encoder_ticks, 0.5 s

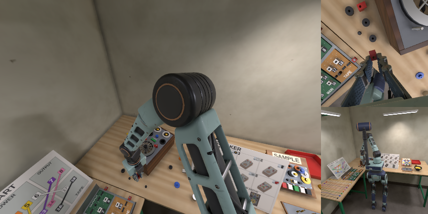R joints -44 34 19 120 -22 29 19, 235 360 904, 0 0 -100, 87 -49 0, 15. Torso joints 421. Base. Head 17 35. Camera 5 160 1576, 79 23 -57, 29 -96 0
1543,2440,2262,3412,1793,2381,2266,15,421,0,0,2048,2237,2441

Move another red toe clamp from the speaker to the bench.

1494,2549,2203,3398,1717,2278,2258,11,421,0,0,2048,2237,2441
